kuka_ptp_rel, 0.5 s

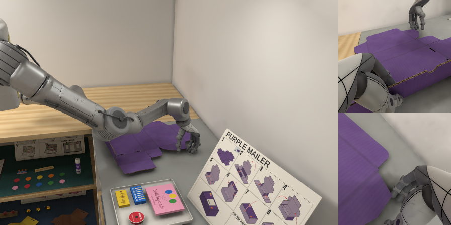R joints 46 15 -32 52 26 -67 29, 767 -192 25, -26 0 -97, 97 0 -26, 44, tips 14 21 134, 25 82 135, 7 80 135, -11 82 131. L joints 6 35 -44 117 19 -50 52, 487 103 32, -8 -44 -90, -98 21 -1, 0, tips 17 -43 133, 20 -56 134, 6 -57 133, -11 -56 129. Torso joints 834. Base. Camera 5 -1250 817, 49 76 -43, 85 -52 3

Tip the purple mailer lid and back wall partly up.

R: PTP_REL {A1 -2.25, A2 1.90, A3 -0.67, A4 7.73, A5 -0.19, A6 -4.20, A7 2.53}
R: GRIP(43.1)
R: SET_index({index_x 0.8, index_y -1.1, index_z 0.2})
L: PTP_REL {A1 1.28, A2 -2.65, A3 -2.56, A4 0.13, A5 -8.16, A6 -7.85, A7 0.47}
L: SET_thumb({thumb_x -1.1, thumb_y -0.6, thumb_z -0.7})
L: SET_index({index_x 0.1, index_y -1.3, index_z 0.8})
L: SET_middle({middle_x 0.0, middle_y -1.0, middle_z 0.1})
